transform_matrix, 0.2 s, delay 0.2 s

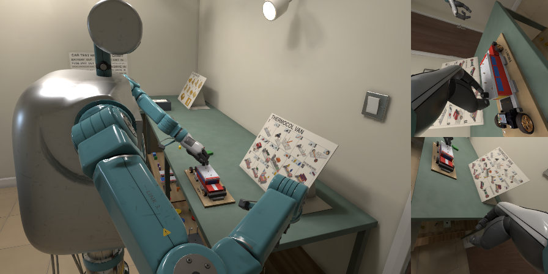R 447 -273 113, 0 0 -100, 69 72 0, 8, tips 16 30 124, 15 63 125, 7 44 75. L 413 261 87, 54 17 -83, -45 88 -12, 9, tips 16 -30 125, 16 -63 126, 7 -44 69. Base. Camera 76 -756 600, 30 89 -35, 95 -30 4
right matrix: -0.719 0.695 0.000 0.447 0.695 0.719 0.000 -0.273 0.000 0.000 -1.000 0.113; gripper: 0.008; thumb: 0.016 0.030 0.124; index: 0.015 0.063 0.125; middle: 0.007 0.044 0.075
left matrix: -0.710 -0.454 0.539 0.413 -0.438 0.883 0.168 0.261 -0.552 -0.117 -0.826 0.087; gripper: 0.009; thumb: 0.016 -0.030 0.125; index: 0.016 -0.063 0.126; middle: 0.007 -0.044 0.069
base: 0.000 0.000 0.000

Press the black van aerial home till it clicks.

right thumb: 0.016 0.030 0.125; index: 0.016 0.064 0.125
left matrix: -0.740 -0.449 0.500 0.412 -0.382 0.893 0.237 0.259 -0.553 -0.016 -0.833 0.094; gripper: 0.008; thumb: 0.015 -0.030 0.125; index: 0.015 -0.063 0.126; middle: 0.006 -0.042 0.073
